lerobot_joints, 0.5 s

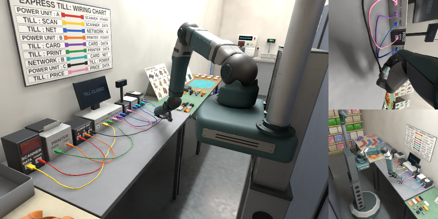R joints 40 65 107 -44 -55, 486 -388 828, 0 -65 -76, 100 0 0, 1, tips 18 35 107, 19 57 108, 6 45 63. Torso joints 751. Base. Camera 22 709 1343, 36 -86 -36, -91 -40 5
{"j1.pos": 40.5, "j2.pos": 65.2, "j3.pos": 106.8, "j4.pos": -44.4, "j5.pos": -54.7, "grip.pos": 1, "thumb_x.pos": 17.8, "thumb_y.pos": 34.5, "thumb_z.pos": 106.8, "index_x.pos": 18.9, "index_y.pos": 56.6, "index_z.pos": 108.3, "middle_x.pos": 6.5, "middle_y.pos": 45.2, "middle_z.pos": 62.9, "t1.pos": 751.5, "forward.pos": 0.0, "left.pos": 0.0, "turn_left.pos": 0.0}

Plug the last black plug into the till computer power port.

{"j1.pos": 32.9, "j2.pos": 56.0, "j3.pos": 111.5, "j4.pos": -34.2, "j5.pos": -66.6, "grip.pos": 0, "thumb_x.pos": 19.7, "thumb_y.pos": 49.3, "thumb_z.pos": 99.0, "index_x.pos": 21.6, "index_y.pos": 43.4, "index_z.pos": 99.9, "middle_x.pos": 6.5, "middle_y.pos": 44.6, "middle_z.pos": 63.0, "t1.pos": 751.4, "forward.pos": -0.1, "left.pos": 0.0, "turn_left.pos": 0.0}
